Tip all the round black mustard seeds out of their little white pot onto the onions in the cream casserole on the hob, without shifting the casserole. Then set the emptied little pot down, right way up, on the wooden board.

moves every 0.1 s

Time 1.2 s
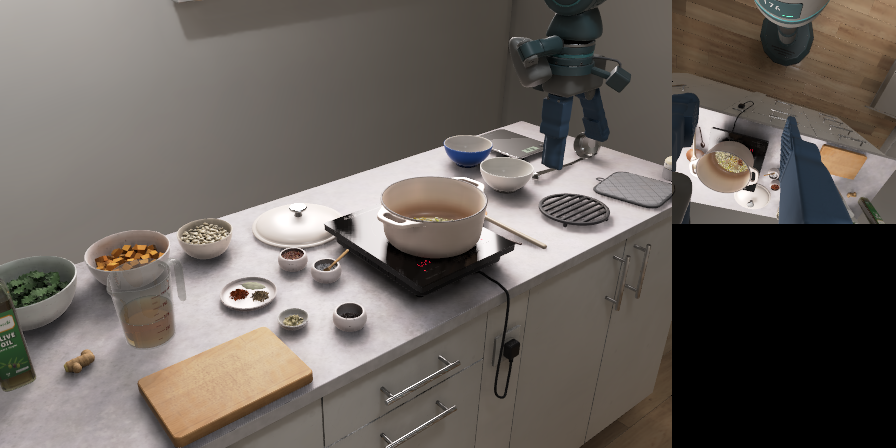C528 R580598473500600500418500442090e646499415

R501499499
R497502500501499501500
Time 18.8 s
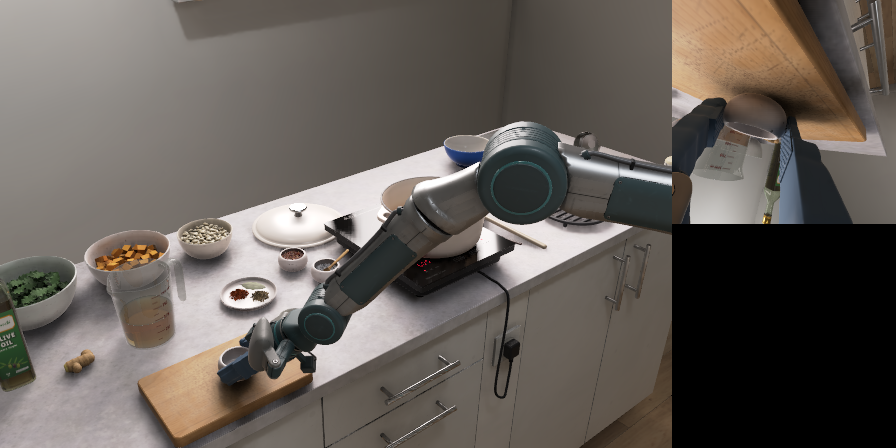C528 R445692471428566522471500404067e558584436

R502501500500500500500
hold
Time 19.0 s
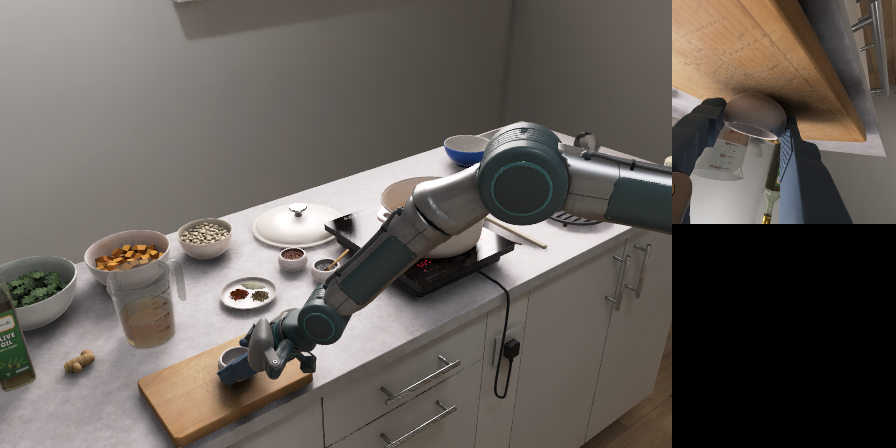C528 R445692471428566522471500404067e558584436

hold
R501498500500500500500
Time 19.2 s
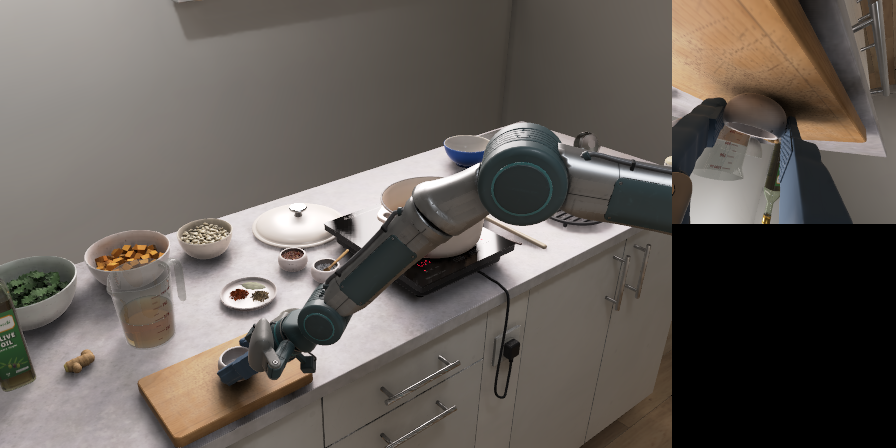C528 R445692471428566522471501404067e558584436

hold
hold
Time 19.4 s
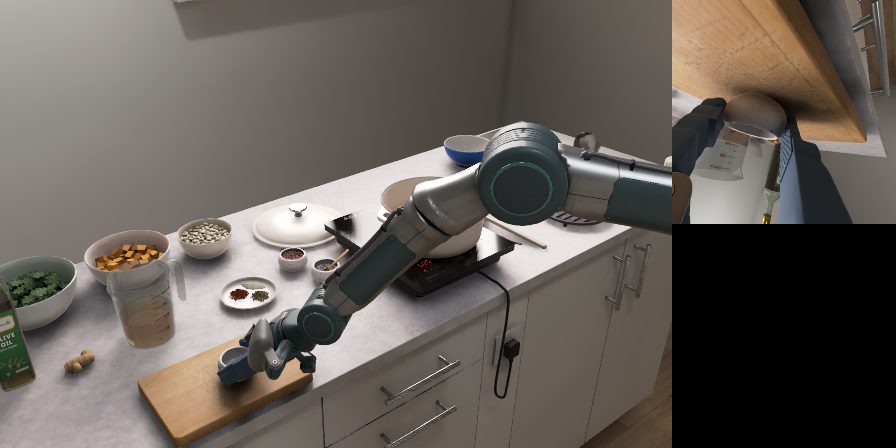C528 R445692471428566522471501404067e558584436

hold
hold
R502498500500500500523
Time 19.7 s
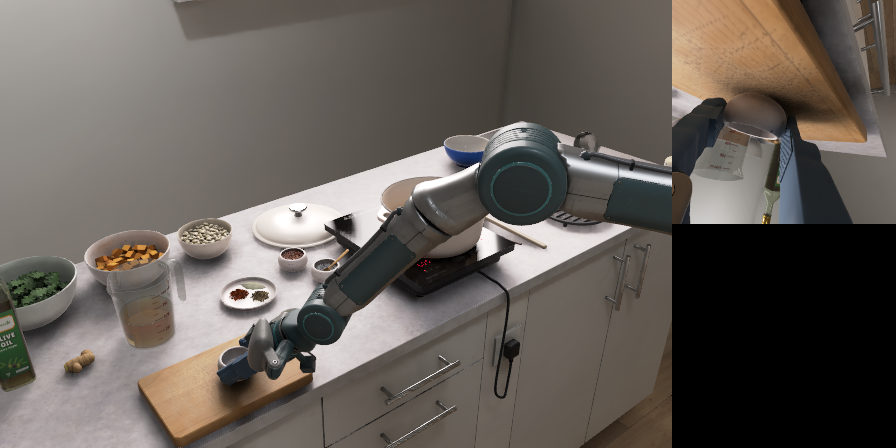C528 R445692471428566522471501404067e558584436

hold
hold
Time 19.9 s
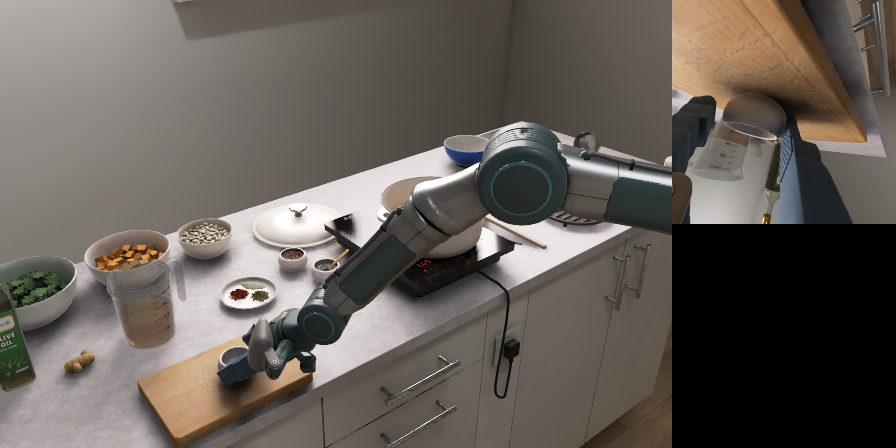C528 R445692471428566522471501404089e558584436

hold
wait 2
R502498499
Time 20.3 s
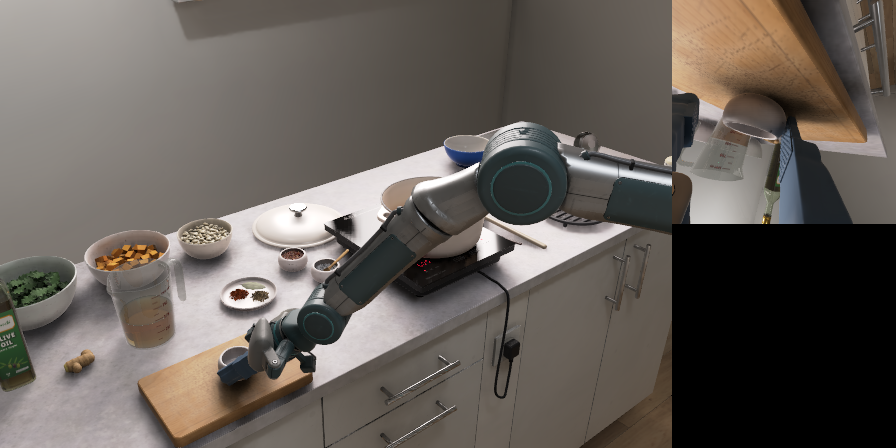C528 R445692471428566522471501404090e558584436

R503496497
R505492495499500500500
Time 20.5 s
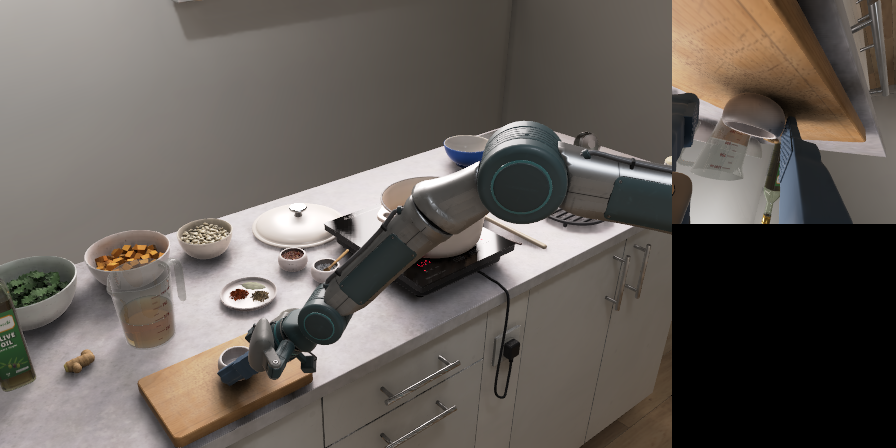C528 R446691470428566522471500404090e558584436

R508483493
R512475492
